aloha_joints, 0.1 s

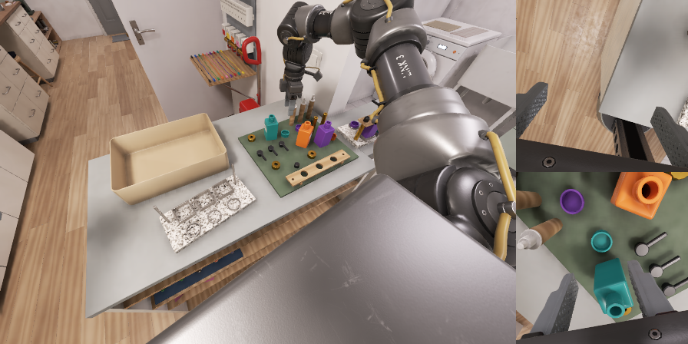R joints 111 42 -134 62 -70 28 47, 592 -519 157, 0 0 -100, -89 46 0, 54. L joints 132 39 -131 100 -72 28 144, 523 357 268, 0 0 -100, 0 -100 0, 110. Torso joints 797. Base. Head -34 53. Camera 112 -42 605, 50 -34 -80, -56 -83 0
[2.296, 0.680, -2.287, 1.754, -1.263, 0.495, 2.521, 1.00, 1.943, 0.733, -2.346, 1.089, -1.229, 0.484, 0.815, 0.49, 0.797, 0.000, 0.000, 0.000, -0.596, 0.922]

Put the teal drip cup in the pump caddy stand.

[2.296, 0.680, -2.287, 1.754, -1.262, 0.495, 2.521, 1.00, 1.797, 0.759, -2.249, 1.070, -1.176, 0.387, 0.727, 0.47, 0.797, 0.000, 0.000, 0.000, -0.595, 0.922]
